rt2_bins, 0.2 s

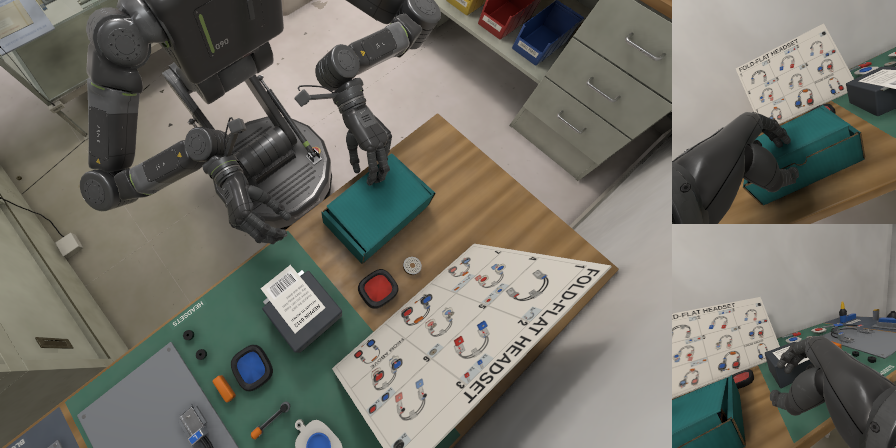R 526 -198 910, 74 41 -53, 63 -69 35, 34, tips 15 22 125, 24 72 125, 7 71 126, -10 40 66, -22 39 59. L 541 17 893, 37 -26 -89, -93 -3 -38, 39, tips 15 -21 125, 23 -73 126, 6 -76 125, -10 -40 66, -21 -39 60. Base. Camera 799 -266 1581, -28 21 -94, 64 77 -2

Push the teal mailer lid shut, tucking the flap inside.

0 132 119 126 101 128 135 164 128 128 128 128 128 128 128 128 128 128 128 128 128 128 128 126 128 120 128 149 128 159 128 128 128 128 128 128 128 129 128 128 128 128 128 128 128 128 128 128
